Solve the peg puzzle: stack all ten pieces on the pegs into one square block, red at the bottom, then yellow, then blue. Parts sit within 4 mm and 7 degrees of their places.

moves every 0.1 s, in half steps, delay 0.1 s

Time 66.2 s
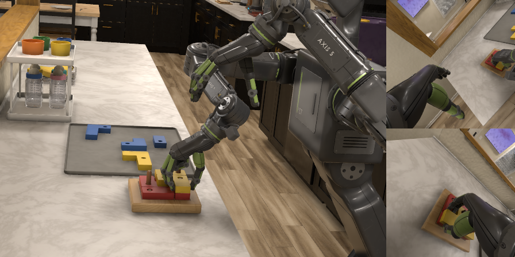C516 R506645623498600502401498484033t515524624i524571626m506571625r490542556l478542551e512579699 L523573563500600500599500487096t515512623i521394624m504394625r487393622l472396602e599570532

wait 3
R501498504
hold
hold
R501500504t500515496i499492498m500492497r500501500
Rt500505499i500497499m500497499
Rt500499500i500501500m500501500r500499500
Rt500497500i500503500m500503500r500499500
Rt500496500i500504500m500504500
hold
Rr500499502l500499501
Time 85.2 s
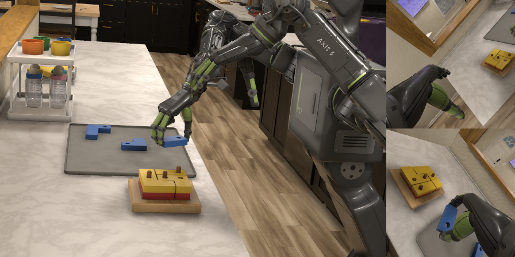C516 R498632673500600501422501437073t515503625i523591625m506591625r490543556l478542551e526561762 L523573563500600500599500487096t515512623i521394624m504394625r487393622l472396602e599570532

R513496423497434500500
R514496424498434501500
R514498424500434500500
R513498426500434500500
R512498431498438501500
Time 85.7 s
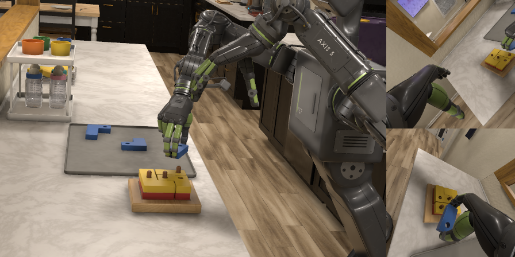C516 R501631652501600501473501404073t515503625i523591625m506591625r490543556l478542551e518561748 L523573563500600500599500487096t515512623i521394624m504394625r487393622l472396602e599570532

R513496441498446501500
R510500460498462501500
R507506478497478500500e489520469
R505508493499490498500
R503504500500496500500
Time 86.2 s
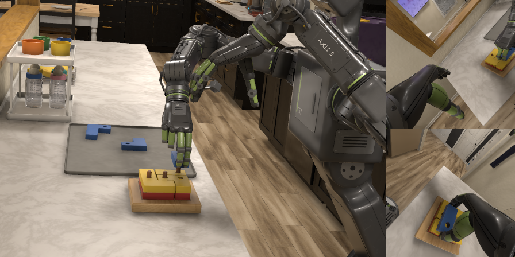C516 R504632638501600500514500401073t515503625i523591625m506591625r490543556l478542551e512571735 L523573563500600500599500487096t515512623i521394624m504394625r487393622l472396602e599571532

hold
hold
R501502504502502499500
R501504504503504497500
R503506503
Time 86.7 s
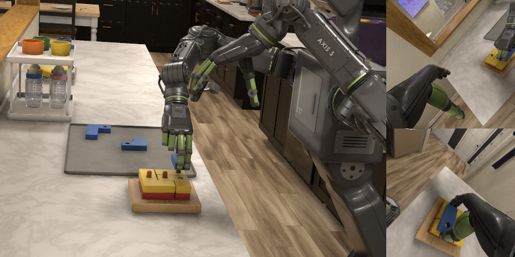C516 R504633638501600501515501401073t515503625i523591625m506591625r490543556l478542551e512571734 L523573563500600500599500487096t515512623i521394624m504394625r487393622l472396602e599571532

R503508503
R503510503
R501512502
R501512502
R503514503
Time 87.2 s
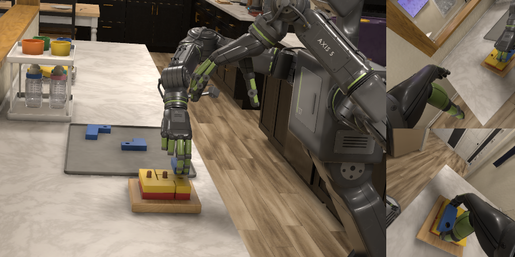C516 R504636638502600502514501401073t515503625i523591625m506591625r490543556l478542551e512572734 L523573563500600500599500487096t515512623i521394624m504394625r487393622l472396602e599571532

R503514503
R503514503
R501508502
Rt502522499m499490500
hold
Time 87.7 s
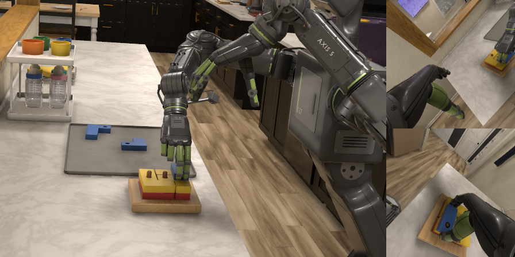C516 R504640638502600502514501401073t515503625i523591625m506591625r490543556l478542551e511575733 L523573563500600500599500487096t515512623i521394624m504394625r487393622l472396602e599571532

hold
Rt501511500i500494500m500495500
Rt499500500i501500500m501500500
Rt499498500i500502500m500502500
Rt499497500i500504500m500504500
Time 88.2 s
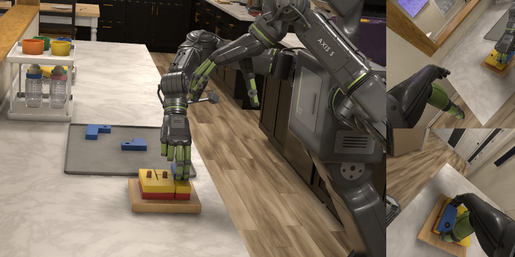C516 R504640638502600501514501401075t516502625i524592625m506592625r490543556l478542551e511575733 L523573563500600500599500487096t515512623i521394624m504394625r487393622l472396602e599571532

Rt500498500
hold
R503490503t500496500i500504500m500504500r500497503l500500503
R503474503t500496500r500498506l500499504
R496460520500508500500t500497500l501497506
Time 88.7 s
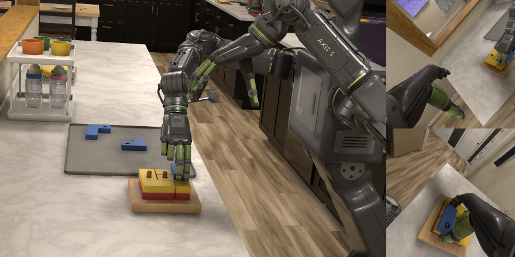C516 R504639638502600502514501401086t515497625i524598625m506597626r490541558l478542553e511574733 L523573563500600500599500487096t515512623i521394624m504394625r487393622l472396602e599571532

R484458548500522500500r500500503l500498503e516464547
R470468581500538500500r500500502l500500502e527460571
R459484609501552502500r500500502l500500502e540464592
R456496623500558503500r500500502e548474596
R454500624498560501500r500500502e553482592
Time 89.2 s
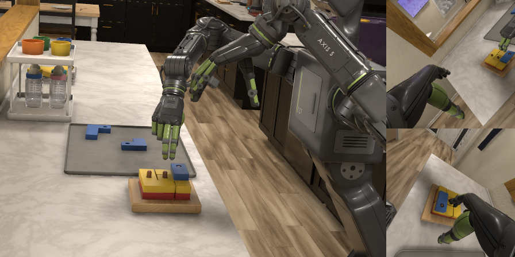C516 R496632656501600501483502402089t515495625i524599625m506599626r490540563l478540558e517566748 L523573563500600500599500487096t515512623i521394624m504394625r487393622l472396602e599570532

R453502623500560500500r500500502l501500501e554488580
R453502623501560502500r500500502
R453500623501560502500l501499501
R454500624500560500500
R454502624500558500500e551514553
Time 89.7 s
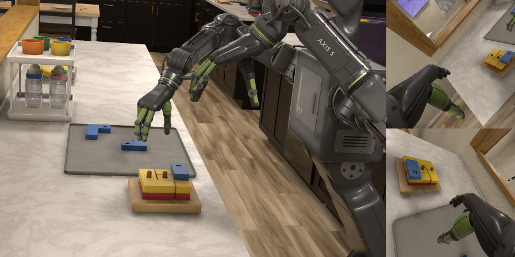C516 R483632689501600500433501426089t515495625i524599625m506599626r490540566l479539560e532564771 L523573563500600500599500487096t515512623i521394624m504394625r487393622l472396602e600570532

R453502626501558502500e548510543
R453504623501558502500
R454508619500558503500
R463526598500550500500e521530521
R474554568500534500500
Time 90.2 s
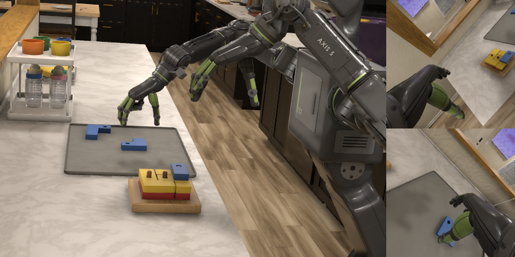C516 R470634721500600499404500471089t515495625i524599625m506599626r490540566l479539560e545569783 L523573564500600500599500487096t515512623i521394624m504394625r487393622l472396602e599571532

R486566536501518502500
R495554512
R501532502
R503512497
hold
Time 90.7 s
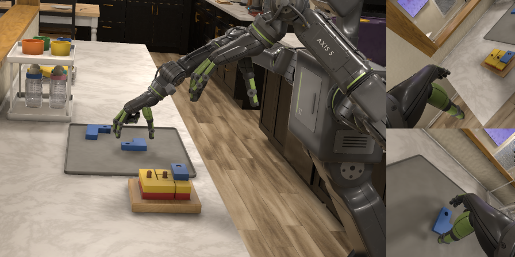C516 R467647728500600500402500482089t515495625i524599625m506599626r490540566l479539560e544575784 L522573564500600500599500487096t515512623i521394624m504394625r487393622l472396602e599571532

hold
hold
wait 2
R502496499
hold
hold
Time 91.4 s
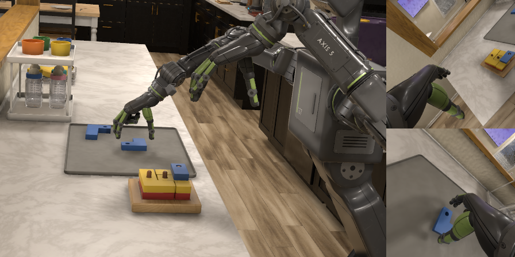C516 R467647728500600500402500482089t515495625i524599625m506599626r490540566l479539560e544575783 L523573564500600500599500487096t515512623i521394624m504394625r487393622l472396602e599571532

hold
R501508502
R501520502
R501528502
R501528502
R501522502
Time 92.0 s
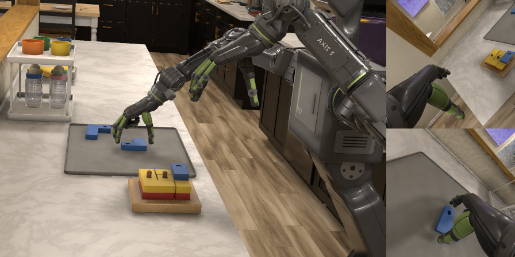C516 R467652728500600500402500482089t515495625i524599625m506599626r490540566l479539560e543576783 L523573564500600500599500487096t515512623i521394624m504394625r487393622l472396602e599571532

R503514500t500505500i500493500m500495500
R503506500t500511500i500487500m500489500
Rt500511500m500489500
Rt500502501i500500501m501500500r500500499
Rt500511501i499497501m500499500r500500497l500500498
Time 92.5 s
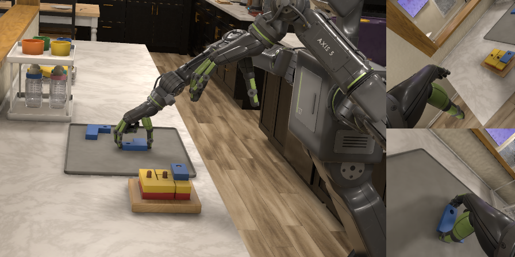C516 R467655728500600500402500482075t515501624i524590625m506591626r490540566l479539560e542578782 L523573564500600500599500487096t515512623i521394624m504394625r487393622l472396602e599571532

Rt501520501i499492501m500495500
R500496500t501520500i499490500m500492499r500500497l501500497
R500482500t501520499i500488500m500490499r500500497
R503462500r500500497l501501497
R504432499r500500497e514474507
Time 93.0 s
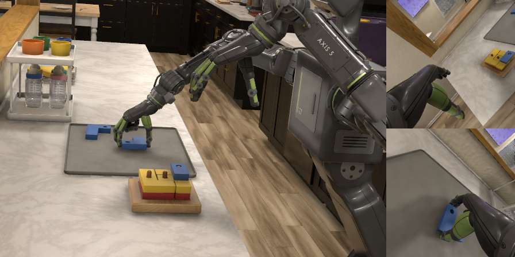C516 R467653728500600500402500482073t515503625i524591626m506591625r490540562l479539556e542577783 L522573564500600500599500487096t515512623i521394624m504394625r487393622l472396602e599571532

R505412493500496500500i499489500r500500497l500500498
R514412464500482500500r500501497l500500498
R522428431502466499500
R530456400502452499500
R534482381500442500500r499501499l500501499e459476464
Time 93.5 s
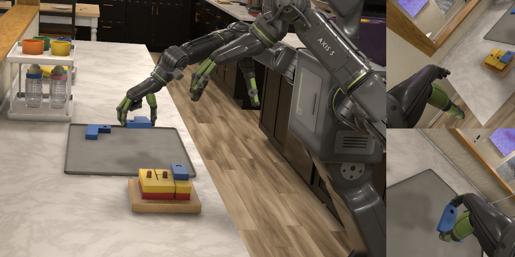C516 R470633718500600500406500465073t515503625i524590626m507591625r491541558l479540553e544571783 L523572564500600500599500487096t515512623i521394624m504394625r487393622l472396602e599571532

R538496372500438500500
R539496374500438500500
R540496372499438498500t502521499m499491499r500501499l500501499
R539494374499440498500
R539494374498440501500e442498426
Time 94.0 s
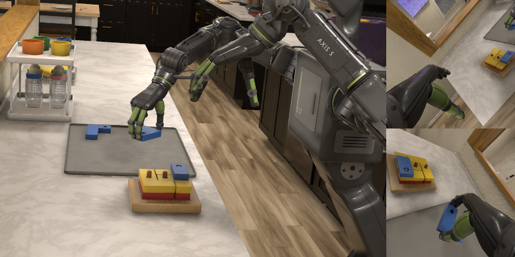C516 R480632684501600500440501420073t515503625i524591626m506591625r490542557l478541552e531567771 L523573563500600500599500487096t515512623i521394624m504394625r487393622l472396602e599571532

R539494374498438501500e442504418
R537494375500438500500e443514407
R537496378500440500500e446526398
R537496386498444501500e456528400
R533496400498450501500e467526407
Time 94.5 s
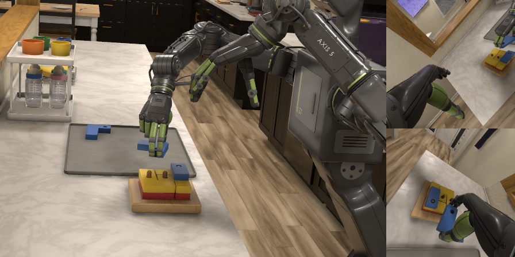C516 R490631650501600501492501400073t516503625i523591626m506591625r490542556l478542551e516569747 L523573563500600500599500487096t515512623i521394624m504394625r487393622l472396602e599571532

R522500431498464501500e480522430
R514504461498478501500t500520499r500501499
R507506486
hold
hold
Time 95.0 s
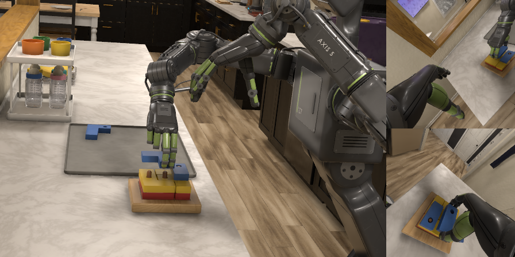C516 R494632636500600500515500401073t515503625i523591626m506591625r490543556l478542551e511574731 L523573563500600500599500487096t515512623i521394624m504394625r487393622l472396602e599570532

hold
hold
hold
hold
R503498503
R502498506500498500500
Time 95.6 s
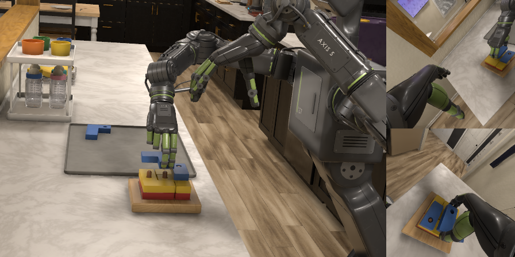C516 R494632636500600500515500401073t515503625i523591626m506591625r490543556l478542551e511574731 L523573563500600500599500487096t515512623i521394624m504394625r487393622l472396602e599570532

hold
hold
hold
R501502502499502498500
R500506500497504500500
R500510500497502500500
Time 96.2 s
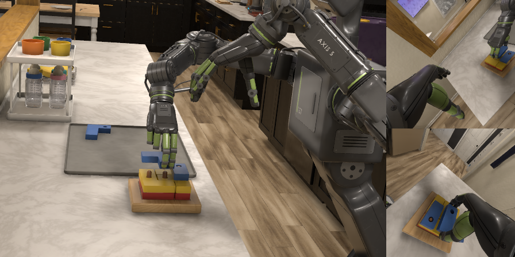C516 R494633636500600500516500401073t515503625i523591626m506591625r490543556l478542551e511575731 L523573563500600500599500487096t515512623i521394624m504394625r487393622l472396602e599570532

R501510502
R503510503
R503510503
R503512503
R501514502
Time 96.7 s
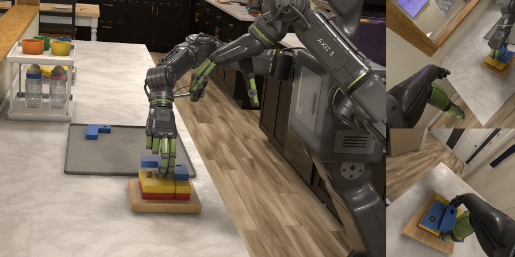C516 R494636636501600499515499401073t515503625i523591626m506591625r490543556l478542551e511577731 L523573563500600500599500487096t515512623i521394624m504394625r487393622l472396602e599570532

R501516502
R503514503
R503508503
hold
Rt499521500i500490500
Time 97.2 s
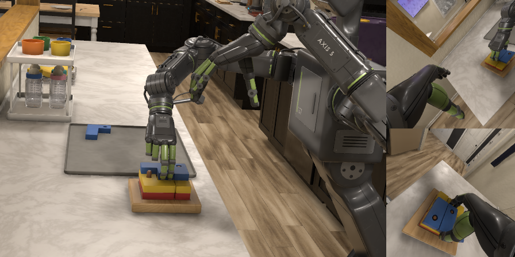C516 R494640636501600499515499401073t515503625i523591626m506591625r490543556l478542551e511579731 L523573563500600500599500487096t515512623i521394624m504394625r487393622l472396602e599570532

hold
Rt500516500i500492500m500494500
Rt501505500i500498500m500498500
Rt501499500i500501500m500501500
Rt501497500i500503500m500503500
Rt500497500i500504500m500504500
hold
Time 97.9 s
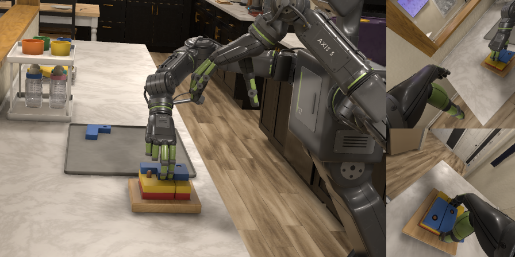C516 R494640636501600499515499401077t515500624i524592625m506593625r490543556l478542551e511579731 L523573563500600500599500487096t515512623i521394624m504394625r487393622l472396602e599570532

Rr500498502l500499501
Rt500499500r500499504l501497503
R501496502r500497505l501498505
R501482502r500499506l500499503
R501466507500502500500t500497500i500503500m500503500l500500502
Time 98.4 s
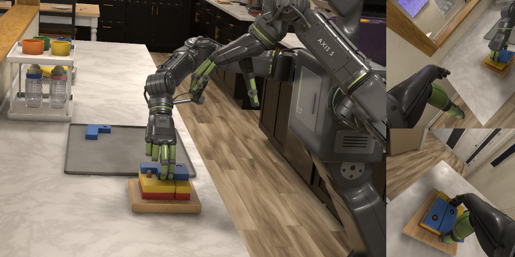C516 R494640636501600499515499401083t515498624i524595625m506596625r490541560l479539554e511579731 L523573563500600500599500487096t515512623i521394624m504394625r487393622l472396602e599570532

R492456528500508500500r500501503l500500502e507470523
R480456554500518500500r500500502e512468545
R467470584500528500500i500501500r500500502l501500502e520476570
R455490607500536500500e529488586
R450500617500540500500l500500502e535492586
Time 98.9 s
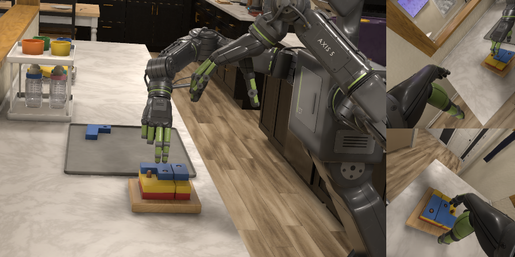C516 R489631646500600499502499400089t515495624i524599625m506599625r490540565l478539558e513573741 L523573563500600500599501487096t515512623i521394624m504394625r487393622l472396602e599570532

R450500617500542500500e538496581
R451500614502540499500l500500501e540498574
R451502614502540499500e541498565
R452502616502540499500e540500558
R452500616500540500500e540500553
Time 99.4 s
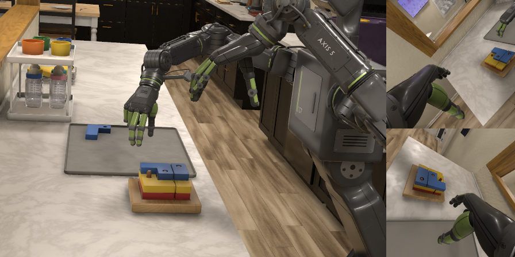C516 R475632676501600499466499406089t515495624i524599625m506599625r490540566l479539560e524572762 L523573563500600500599500487096t515512623i521394624m504394625r487393622l472396602e600570532

R452498616500540500500e539498545
R450500617500542500500
R451500614500540500500
R451500614502540499500
R451500614503540500500e519504518
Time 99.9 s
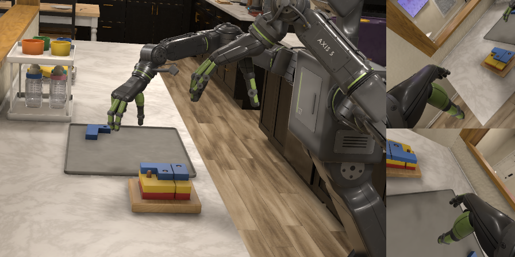C516 R462632707501600498433499426089t515495624i524599625m506599625r490540566l479539560e534573775 L523573564500600500599500487096t515512623i521394624m504394625r487393622l472396602e599571532

R451500614501540502500e515500514
R452500613501540502500e511500509
R453500614500540500500e503500503
R451500614500542500500
R449500613501540502500
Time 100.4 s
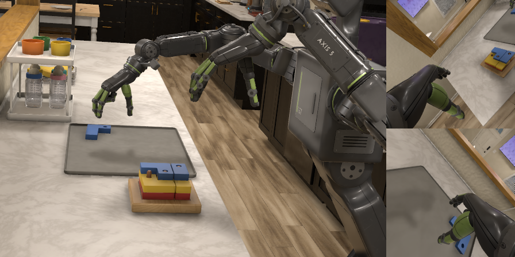C516 R448633738501600499411500455089t515495624i524599625m506599625r490540566l479539560e538573778 L523573564500600500599500487096t515512623i521394624m504394625r487393622l472396602e599571532

R454506609501538502500
R457516600500536500500
R468540573500528500500
R481560543503516500500
R493556517
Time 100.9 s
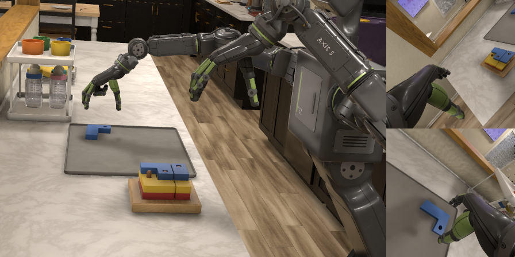C516 R435638765501600499401501487089t515495624i524599625m506599625r490540566l479539560e534577775 L523573564500600500599500487096t515512623i521394624m504394625r487393622l472396602e599571532

R500540503501502502500e492512491
R502520499
hold
hold
hold
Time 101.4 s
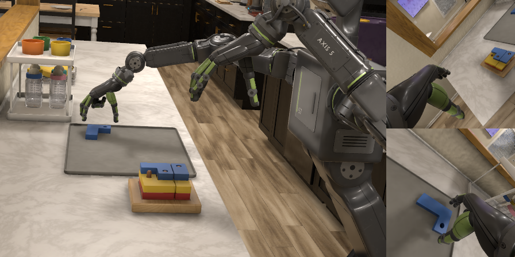C516 R434647767500600500400500490089t515495624i524599625m506599625r490540566l479539560e532581773 L523573564500600500599500487096t515512623i521394624m504394625r487393622l472396602e600571532

hold
hold
R503496497
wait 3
R500508500
R500518500
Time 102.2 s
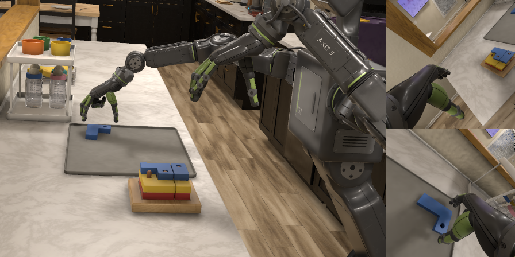C516 R434647767500600500400500490089t515495624i524599625m506599625r490540566l479539560e532580773 L523573564500600500599500487096t515512623i521394624m504394625r487393622l472396602e599571532

R500524500
R500524500
R502520499
R503514500t500506500i500493500m500494500
R503506500t500512500i500487500m500488500
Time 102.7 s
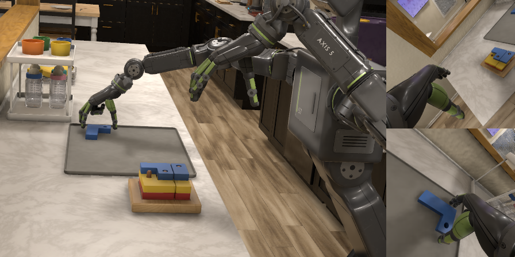C516 R434654767500600500400500490088t515495624i524599625m506598625r490540566l479539560e530584772 L522573564500600500599500487096t515512623i521394624m504394625r487393622l472396602e599571532

Rt500504500i500499500m500499500
Rt500506501i500498501m500498500l500500499
Rt500514501i499494501m500495500r500500497l501500497
Rt501522499i499489500m500489499
R503494500t501521499i499490500r500500497l501501497
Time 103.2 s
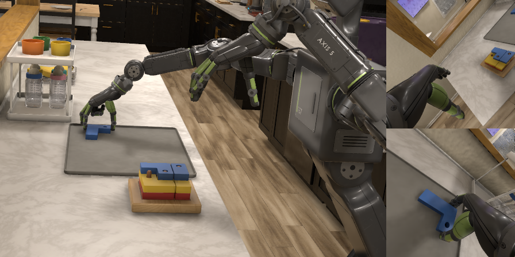C516 R434654767500600500400500490074t515503625i524592626m506592625r490540564l479539558e530584772 L523573564500600500599500487096t515512623i521394624m504394625r487393622l472396602e599571532

R503480500t501521499i499489500m500489499r500500497l501500497
R503462500l500500498
R503434497r500500497l500500498
R506412489498498501500l500500498
R517410462500488500500r500501497l500501498e515454511
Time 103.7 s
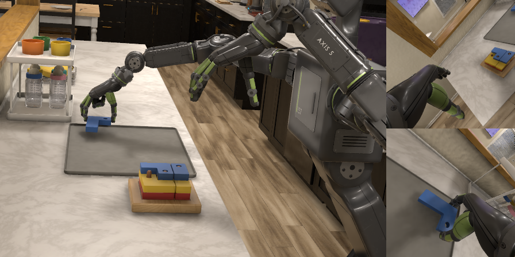C516 R434645766500600500400500490073t515504625i523591626m506592625r491540560l479539554e531581773 L522573564500600500599500487096t515512623i521394624m504394625r487393622l472396602e599571532

R528428431500478500500
R537458402500468500500
R544482386500462500500i500489500r499501499l500501499
R544494377500458500500
R545496374500458500500e493492492
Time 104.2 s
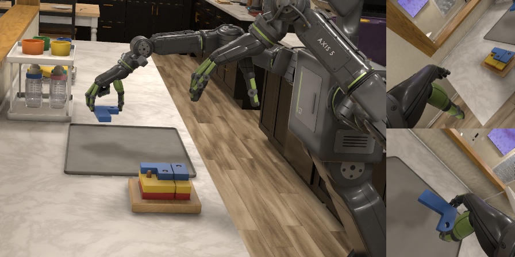C516 R442632744500600500406500465073t515504625i524591625m506592625r490542557l478541552e536574777 L523573564500600500599500487096t515512623i521394624m504394625r487393622l472396602e599571532

R546498376500460500500r500501499l500501499e488488486
R546496376500460500500e480494480
R547496377500460500500e476496476
R547494377500458500500e470496468
R547496377499458498500e467494462
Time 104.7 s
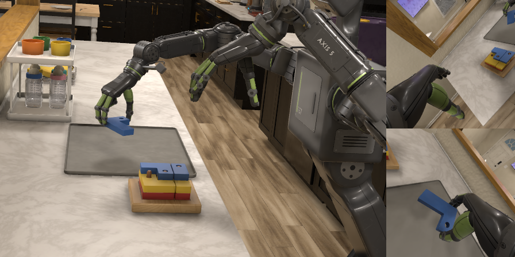C516 R454632711499600501426500433073t515504625i524591625m506592625r490542556l478542551e532572773 L523573564500600500599500487096t515512623i521394624m504394625r487393622l472396602e599571532

R544496377499460498500
R544496377498460501500
R547498377498460501500
R546496379500460500500e458500433
R546496379500460500500e457498423
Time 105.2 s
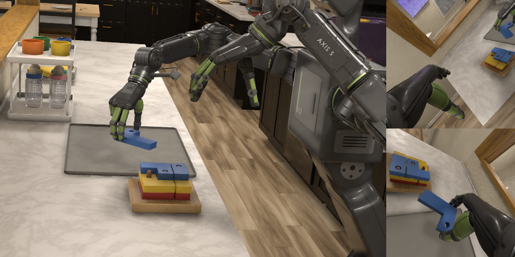C516 R466632677499600500456500410073t515504625i524591625m506592625r490542556l478542551e523571761 L523573563500600500599500487096t515512623i521394624m504394625r487393622l472396602e599571532

R546494379499460498500e459504416
R546496379499460498500e463510411
R546496379500458500500
R546496381498460501500
R543498391498464501500
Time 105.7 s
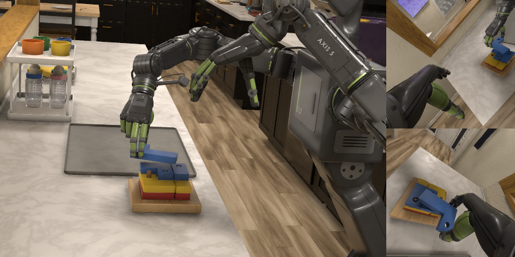C516 R478631644500600501493501400073t515504625i524591625m506592625r490542556l478542551e513572738 L523573563500600500599500487096t515512623i521394624m504394625r487393622l472396602e599570532

R537496405498468501500e487516405
R526498432500476500500e494512426
R518502460499486498500e498506452
R510502484499494498500e499506474
R503500497498498501500
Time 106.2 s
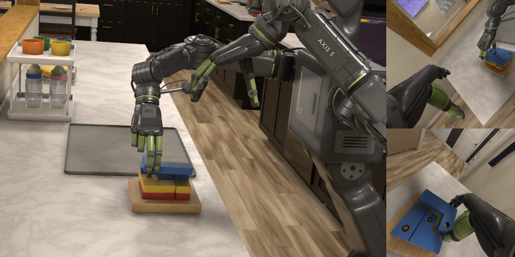C516 R486632624500600500515500401073t515504625i524591625m506592625r490542556l478542551e510576717 L523573563500600500599500487096t515512623i521394624m504394625r487393622l472396602e599570532

R501500504
hold
hold
hold
hold
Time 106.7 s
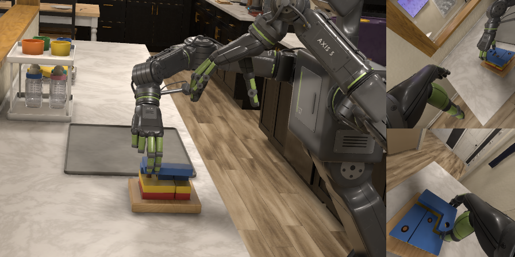C516 R486632624500600500516500401073t515504625i524591625m506592625r490542556l478542551e510577717 L523573563500600500599500487096t515512623i521394624m504394625r487393622l472396602e599570532

hold
R501498507
hold
hold
hold
R501500502502502496500
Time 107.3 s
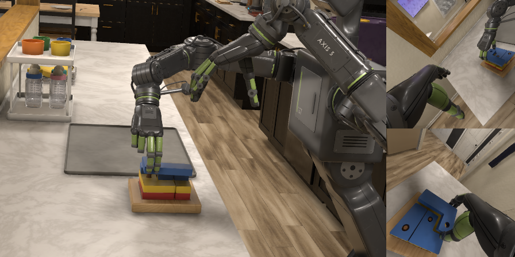C516 R486632625500600500516500401073t515504625i524591625m506592625r490542556l478542551e510577717 L523573563500600500599500487096t515512623i521394624m504394625r487393622l472396602e599570532

R501504502502502493500
R501508502
R503510503
R503510503
R503510503
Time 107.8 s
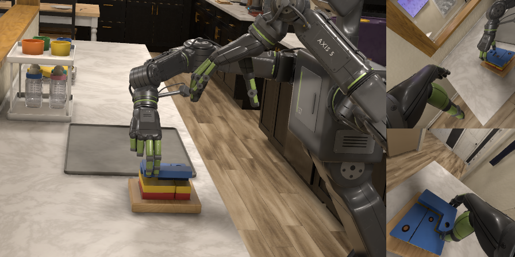C516 R485634625503600501515500401073t515504625i524591625m506592625r490542556l478542551e510578716 L523573563500600500599500487096t515512623i521394624m504394625r487393622l472396602e599570532

R501506502
R501504502
hold
hold
hold
